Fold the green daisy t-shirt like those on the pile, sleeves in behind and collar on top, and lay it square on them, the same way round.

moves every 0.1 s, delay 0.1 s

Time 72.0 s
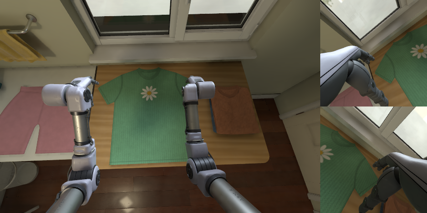C569 R543682347500600500496500600096t515488623i526605624m505606625r484606622l460602603e538644243 L418656328500600500504500400096t515512623i526395624m505394625r484394622l460398603e430647235

hold
B500499502
B499495506
B499489511
B499483517
B498477524
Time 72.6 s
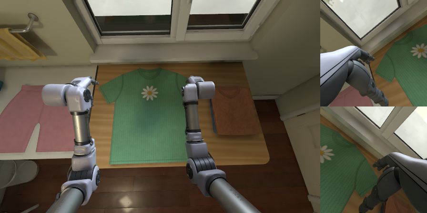C569 R542683347500600500496500600096t515488623i526605624m505606625r484606622l460602603e538644243 L418656328500600500504500400096t515512623i526395624m505394625r484394622l460398603e430647235

B498471529
B497466535
B497461540
B497456546
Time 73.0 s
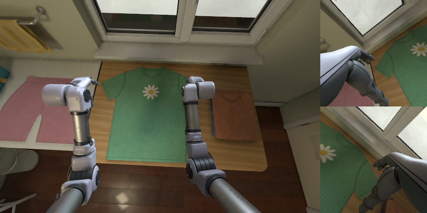C569 R543683347500600500496500600096t515488623i526605624m505606625r484606622l460602603e538644243 L418656328500600500504500400096t515512623i526395624m505394625r484394622l460398603e430647235

B497452550
B497448554
B497443559
B497440562
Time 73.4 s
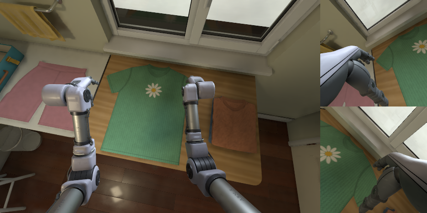C569 R542682347500600500496500600096t515488623i526605624m505606625r484606622l460602603e538644244 L418656328500600500504500400096t515512623i526395624m505394625r484394622l460398603e430647235

B498436566
B498433570
B497430572
B497428575
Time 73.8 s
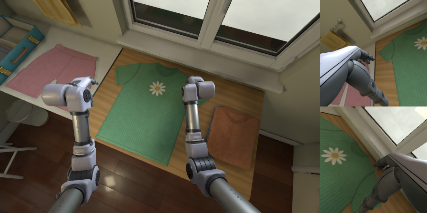C569 R543683347500600500496500600096t515488623i526605624m505606625r484606622l460602603e538644244 L418656328500600500504500400096t515512623i526395624m505394625r484394622l460398603e430647235

B497427576
B498424579
B498423579
B498423580
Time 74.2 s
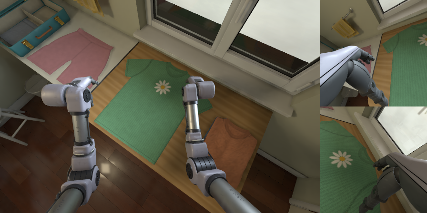C569 R542682347500600500496500600096t515488623i526605624m505606625r484606622l460602603e538644244 L418656328500600500504500400096t515512623i526395624m505394625r484394622l460398603e430647235

B498423580
B498422581
B497424578
B497426577
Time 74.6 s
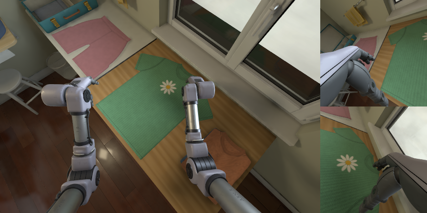C569 R543683347500600500496500600096t515488623i526605624m505606625r484606622l460602603e538644244 L418656328500600500504500400096t515512623i526395624m505394625r484394622l460398603e430647235

B497427576
B498429574
B498431572
B497434569
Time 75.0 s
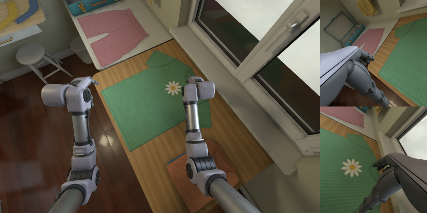C569 R542683347500600500496500600096t515488623i526605624m505606625r484606622l460602603e538644244 L418656328500600500504500400096t515512623i526395624m505394625r484394622l460398603e430647235

B497436566
B497441561
B497445557
B497449553
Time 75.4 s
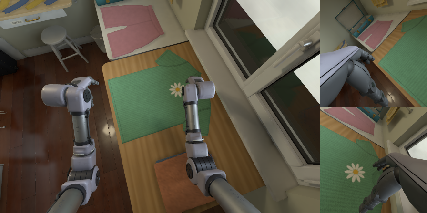C569 R543683347500600500496500600096t515488623i526605624m505606625r484606622l460602603e538644244 L418656328500600500504500400096t515512623i526395624m505394625r484394622l460398603e430647235

B497453549
B498458544
B498464538
B498468533
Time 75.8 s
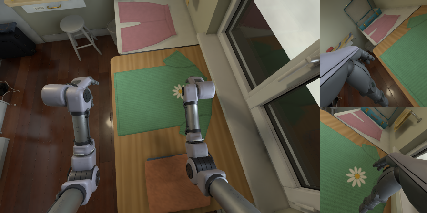C569 R543682347500600500496500600096t515488623i526605624m505606625r484606622l460602603e538644244 L418656328500600500504500400096t515512623i526395624m505394625r484394622l460398603e430647235

B497473528
B498479521
B499485516
B499492510
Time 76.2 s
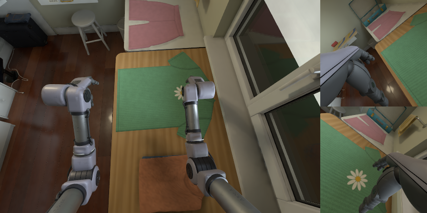C569 R543682347500600500496500600096t515488623i526605624m505606625r484606622l460602603e538644244 L418656328500600500504500400096t515512623i526395624m505394625r484394622l460398603e430647235

hold
hold
hold
hold
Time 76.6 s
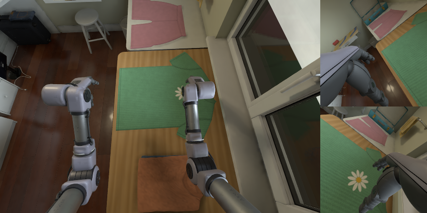C569 R542683347500600500496500600096t515488623i526605624m505606625r484606622l460602603e538644244 L418656328500600500504500400096t515512623i526395624m505394625r484394622l460398603e430647235

hold
hold
R507500497t500501500r500498500l500499501 L503508499t500499500r500502500l500502501
R515501493t500507502i500496501m500498500r501494500l501496502 L506517498t500493502i500504501m500502500r501506500l501504502
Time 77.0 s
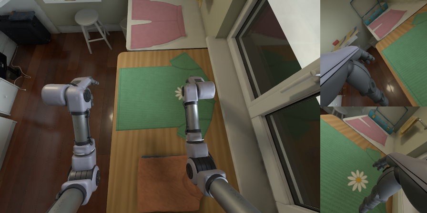C569 R543682347500600500496500600096t515488623i526605624m505606625r484606622l460602603e538644243 L418656328500600500504500400096t515512623i526395624m505394625r484394622l460398603e430647235

R525503488t500501500i500499500m500499500r500499500l500499500 L511527496t500499500i500501500m500501500r500501500l500501500
R530505485t500502501i500497501m500495500r500498500l500498501 L513534496t500498501i500503501m500505500r500502500l500501501
R531508485500499500500t500504500i500495500m500493500r500496500l501497502 L513537496500499500500t500496500i500505500m500507500r500504500l501503502
R530510486t500507501i499491501m500490500r501493500l501494503 L512538496t500493500i499509500m500510500r501507500l501506503
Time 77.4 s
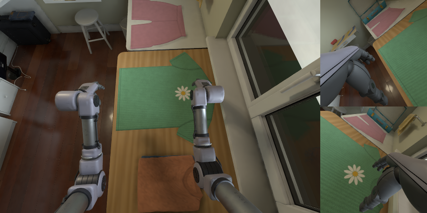C569 R553684342500600500496500600096t515491624i526603625m505603625r484603622l461600604e545647240 L422668327500600500504500400096t515509624i526397625m505397625r484397622l461400604e436649230

R527512487t500506500i499490500m500495500r501492500l501494503 L511536496t500494500i499510500m500505500r501509500l501506503
R525514488t500504500i500496500m500495500l501497501 L511536496t500495500i500504500m500505500r500505500l501506503
R523516489t500504500i500497500m500495500r500495500l501497501 L510536496t500494500i500504500m500505500r500505500l500502501
R520516491t500505500i500497500m500495500r500495500l501496501 L509536498t500494500i500505500m500505500r500505500l501503501
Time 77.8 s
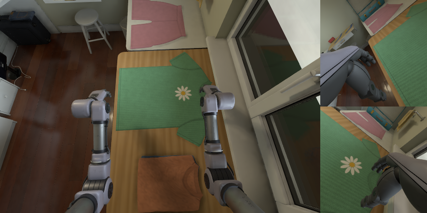C569 R564689337500600500495500600080t515499624i525593626m505595625r485594622l463592608e556650234 L427683325500600500505500400079t515501624i525407626m505405625r485406622l462408608e442651224

R517518492t500505500m500495500r500495500 L508535498t500495500m500505500l501503501
R514519493t500504500i500497500m500496500 L507535498t500492500i500503500m500502500r500503500
R511521494t500506500i500498500m500498500 L506534498t500484500i500507500m500505500
R509523496t500516500i499492500m500495500 L505534499t500499500i500501500m500501500r500501500
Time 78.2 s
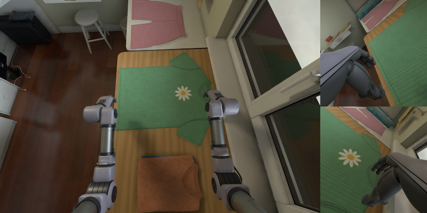C569 R571697333500600500495500600070t515504625i524589626m505589625r485589622l464585610e563651230 L430698324500600500505500400066t515493624i524412625m505410625r485411622l463411609e446652221

R508528497t500501500i500499500m500499500 L505534499t500505500i500499500m500501500
R507533497 L505534499
R505538497m500502500 L504534499i500498500
R504540497 L503532500
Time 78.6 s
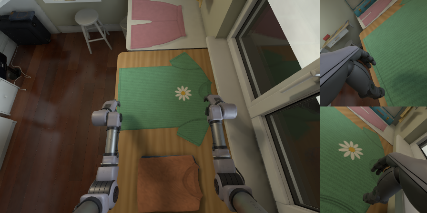C569 R574707332500600500495500600063t515509625i524586626m505587625r485589622l464585610e565651229 L432711324500600500505500400066t515493624i524413625m505412625r485411622l463411609e447652221

R502534499t500498500 L501525500
R501525500 L501518500
R500513500 L500510500
R500504499
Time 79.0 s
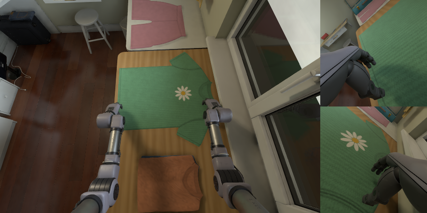C569 R575723332500600500495500600068t515505625i524588626m505588625r485589622l464585610e564651231 L433723324500600500505500400067t515495624i524412625m505412625r485411622l463411609e448652223

R500500500
hold
R500501500 L500501500
R500505501 L500505500
R500510503 L500510501
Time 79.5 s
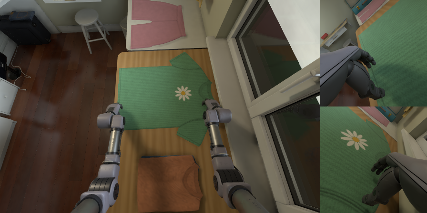C569 R576723331500600500495500600068t515505625i524588626m505588625r485589622l464585610e564650232 L433723324500600500505500400067t515495624i524412625m505412625r485411622l463411609e448652224

R499511503 L500511501
R500508501 L500508501
R500506499 L500506500
R500504500 L500505500
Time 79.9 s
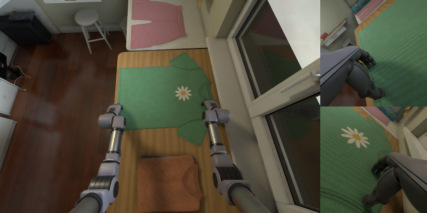C569 R575727332500600500495500600068t515505625i524588626m505588625r485589622l464585610e564650234 L433727324500600500505500400067t515495624i524412625m505412625r485411622l463411609e448651225

R500504500 L500503500
R500504499 L500504499
Lt500499500
R500503498t499502500 Li500499500m500498501
Ri500502500
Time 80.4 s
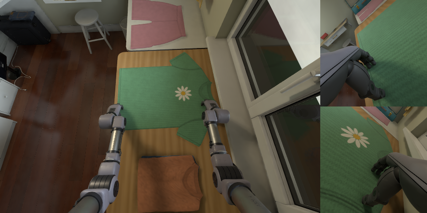C569 R575728333500600500495500600068t515504624i524587626m505587625r485589622l464585610e564650235 L433728325500600501505501400068t515496624i524413625m505413625r485412622l463411609e448651226

Rt499503500m500502501 Lt500498500
Lm500497501
Ri500501499 Lt500498500
Rt500502500i500501499 Li500498500
hold
Rt500503500i500498500m500499500r500498500l500502499 Lt500496500i500501500m500501500r500502500l501503500
Rt500505500i500496500r500495500l500499499 L500503498t500494500i500502500r500505500l501505500
Rt501515500i499491501m500496500r501493500l501496499 Lt501484500i499508500m500504500r501506500l501506500
Rt501525498i499487500m500493500r501494500 L500503497t501476498i499513500m500507500r501506500l501504500
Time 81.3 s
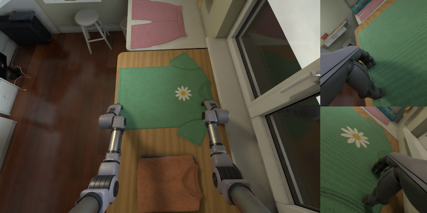C569 R575728333500600500495500600066t515506624i524587625m505587625r486587622l464583611e564650234 L433728325500600501505501400065t515493624i524413625m505413625r486413622l464415609e447651226

Rt502528496i499485499m500491499r500495500l501497498 Lt501475496i499514499m500509499r500505500l501504500
Rt502523495i499485498m500490499r501494500l501496499 L500504497t501481496i499513498m500510499r501507500l501506500
Rt501511497m500491499r501493500l501495500 Lt500492498m500508499r501507500l501506500
Rt500498501i500497500m500496501r500496500l501497500 Lt500502501i500503500m500504500r500504500l501503500
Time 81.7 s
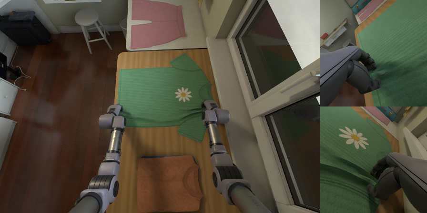C569 R575728333500600500495500600027t516533621i523572624m505578624r486579622l465579609e564650235 L433728325500600501505501400028t516467621i523426625m505422624r486421622l465421609e447651226

Rt499485503i501506501m500502501r500501500l500502500 Lt499514503i500495501m500498501r500498500l500499500
Rt498479503i501510501m500506501r500505500l499504500 Lt499519503i501492501m500495501r500495500l499496500
Rt498482502i501511501m500507501l499504500 Lt499518502i501491501m500494501
Rt499485502i501509501m500506501 Lt499515501i501492501m500495501
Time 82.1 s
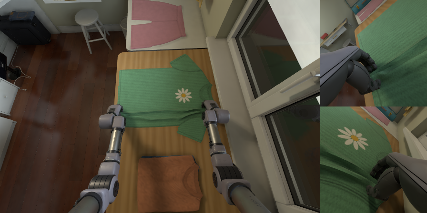C569 R575728333500600501495500600034t516525623i523573625m505575624r487577622l465578609e564650235 L433728325500600501505501400035t516475623i523426625m505424624r486422622l465422609e447651226

Rt499489501i501507501m500504501 Lt499512501m500496501
Rm500503501 Li500496501
Rt500500501i500499500m500500501r500498500l500498500 Lt500500501i500500501m500500501r500502500l500502500
Rt501507500m500499500r500495500l501496500 Lt501492500i500503500m500501500r500505500l501505500
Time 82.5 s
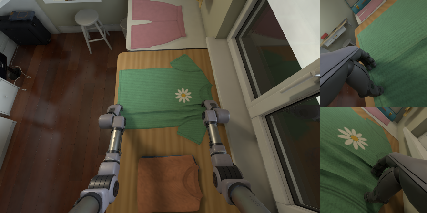C569 R575728333500600500495500600054t515511624i524581626m505580625r486580622l465580609e564650235 L433728325500600501505501400054t515489624i524420626m505420625r486420622l465420609e447651226

Rt502520497i499491499m500496499 Lt502478497i499510498m500505499
Rt503533492i499485497m500492498 Lt503467492i499516497m500508498r500504500
Rt503536489i499481496m500489498r500497500l501497500 Lt503464489i499519496m500511498r500504500l501503500
Rt502524492i499485497m500490498r500495500l501495500 Lt502478493i499514497m500510499r501506500l501506500
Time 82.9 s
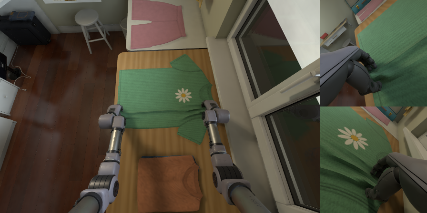C569 R575728333500600500495500600032t516528622i523573625m505576624r487575622l466576609e564650235 L433728325500600500505500400030t516471622i523428624m505425624r487425622l466425609e447651226

Rt500506500i499493500m500493500r501492500l502492500 L500503497t500496500i499507499r501508500l502508500
R500502499t499494504i500498501r501492500l502492500 L500503498t499507505i500502501m500504501r501508500l502508500
R500503499t499491505i500499501r501493500l501493500 Lt498510505i500501501r501507500l501506500
R500504498t499492504m500498501r501494500l501495500 L500504497t499509504i500500501r500505500l501505500
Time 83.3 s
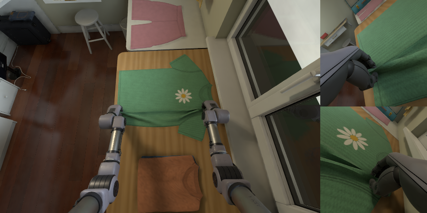C569 R575728333500600500495500600006t517544619i522563624m505567623r487568622l467568609e564650235 L433728325500600501505501400004t517456619i522438623m505434623r487433622l468433609e447651226

Rt499493503i500502501l501496500 Lt499507502i500499501m500501501r500504500l501504500
Rt499494502r500497500 Lt500505502i500498501r500503500
Rm500500501 Lt499505501i500497501m500500501
Rt499493501i500504501m500502501r500501500l500502500 Lt500506501i500495501m500498501r500498500l500498500
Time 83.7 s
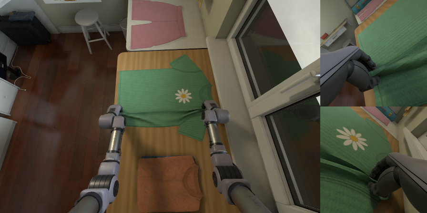C569 R575728333500600501495499600011t516537622i522562624m505565624r488562622l469563609e564650235 L433728325500600501505501400011t516464622i522439624m505436624r488439622l469438609e447651226

Rt499489502i501507501m500505501r499507500l499506500 L500505496499499500500t499510501i501492501m500495501r499493500l499493500
R500504496t499487502i501508501m500506501r499509500l498508500 Lt499512502i501491501m500493501r499491500l498492500
Rt500488502i501508501m500506501r499508500l498508500 L501504496i501491501m500493501r499491500l498492500
Rt500489501i501506501m500505501 Lt500510501i501492501m500494501
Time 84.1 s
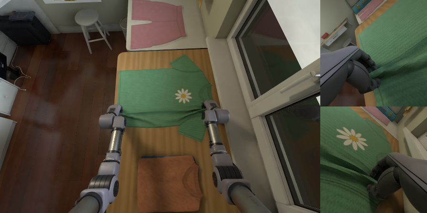C569 R575728333500600501495499600024t515530623i522568625m505568625r487569622l467569609e564650235 L433728325500600501506501400023t515471623i522433624m505432624r487432622l467432609e448651226

R500504496t500490501i500505501m500504501 Lt500509501i501494501m500496501
Rt500490501m500504501 L500504496t500509501m500497501
Rt500498501i500501501m500500501r500498500l500498500 Lt500502501i500498501m500499501r500502500l500502500
R500504497t500503500i500499500r500496500l501496500 Lr500504500l501503500
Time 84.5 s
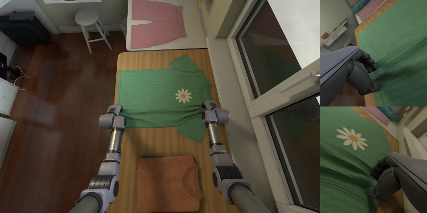C569 R575728333500600500495500600035t515522624i523571625m505572625r487571622l467572609e564650235 L433728325500600501506501400035t515478624i523428625m505428625r487428622l467428609e448651226

R500503497t501517496i499493498m500496499r500495500l501495500 L500504497t501487497i500505499m500503499r500505500l501504500
Rt502529491i499486496m500493497l501496500 Lt502474493i499512497m500506498
Rt503531488i499484495m500491497r500497500l501497500 L500504497t504466487i499518495m500509497
Rt502522491i499487496m500492498r500497500l501497500 Lt503474490i499515496m500508498r500502500l500502500
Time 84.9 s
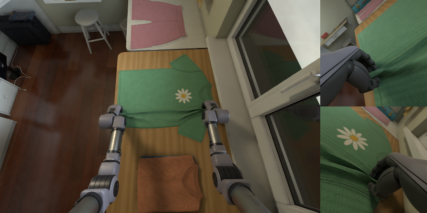C569 R575728333500600500495500600008t516542619i522562623m505566623r488566622l468567609e564650235 L433728325500600500506500400012t516461620i522436623m505432624r487433622l468432609e448651226

R500502499t502513495i499490497r500496500l501496500 Lt502486494i499510497m500507499r500504500l501504500
R500503499t501510497i499491498m500496500 L500502498t501491497i499509498l501504500
Rt501506499i499492499r500497500l501497500 L500503498t501495499i499507499m500504500r500504500l501504500
Rt500501500i500495499m500497500r500497500l501497500 Lt500499500i500505499r500504500l501504500
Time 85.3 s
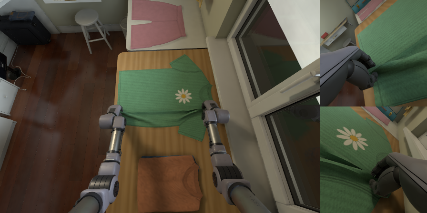C569 R575728333500600500495500600003t516544620i522561624m505563624r488563622l469563609e564650235 L433728324500600501506501400001t517454619i522439624m505437624r488437622l468436609e448651226

Rt500500501i500495499m500498500r500496500l501497500 L500504498t500500501i500504499m500503500
Ri500496499 Lt500500501r500503500
Rt500503499i500495499m500498500 Lt500497500i500505499m500503500l500501500
Rt502514494i499490497m500495499l500499500 Lt502485494i499510497m500506499l500501500
Rt503521490i499486495m500493498r500499499 L500503497t503480490i499513496m500507498r500502500l500501500
Rt503522489m500493498l500499500 Lt503479489i499514495m500508497l500502500
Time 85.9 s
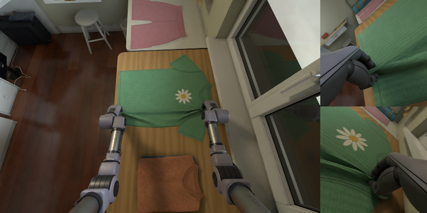C569 R575728333500600501495499600003t516543621i522560624m505561624r488559622l469559609e564650235 L433728325500600501506501400001t516456621i522440624m505440624r488441622l469440609e448651226

Rt503522489i499485495m500493498r500498500l500499500 L500504497t503479489r500502500
Rt503522488m500492497r500498500l500499500 Li499515494m500508497r500502499l500502500
Rt503523488i499484494r500497500l500498500 Lt503478488i499516494r500502499
Rt503524488i499484494m500491497 Ll500501500
L500503497r500502500l500501500
R501503497i499483494r500498499l500499500 Lm500508497
Rr500497499l500499500
Rt503525487l500499500 Li499517494
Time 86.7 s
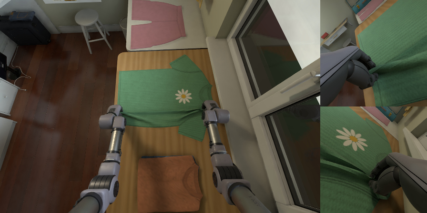C569 R575728333500600501495499600002t516543621i522559625m505559625r488556622l470557609e564650235 L433728325500600501506501400000t516456621i522440624m505441624r488443622l470443609e448651226

Ri499482493m500491496l500499500
Rr500498500l500499500 Lt503477488m500508497l500501500
Lr500502500
L500504497
Lt503476488i499517493m500509497
R500503497 L500503497
R500499497 L499498497r500502499l500501500
R499493498 L498493498i499518493
R498485500499499500500m500491497r500498499 L497485500499501500500t503476487m500509496
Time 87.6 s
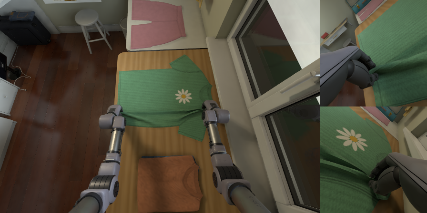C569 R575727333500600500495500600002t516543621i522560625m505559624r488556622l470555609e564650234 L433727324500600500506500400000t516456621i522440625m505442625r488444622l470444609e448651226

R497479502l500499500 L496479503t503475487l500501500
R497478502t503526487 L496477504m500509496r500502500
R497479501i498481492m500491496r500498500 L496478503i498519493
R497478503m500490496 L496478502
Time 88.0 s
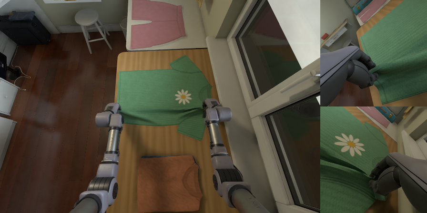C569 R574720333500600500494500600001t516543622i522560625m505559625r489555622l470555609e564650232 L431720325500600500505500400000t516455621i522440625m505442625r489445622l470445609e447652224

R497478503t503526486i498480492r500497500l500499500 L496478503m500510496r500502499
R497478503 L496478503i498520492l500501500
R498478503501500500500 L496477503501500500500t503474486r500502499
R498478503502500500500t503527486r500498499 L496477503502500500500
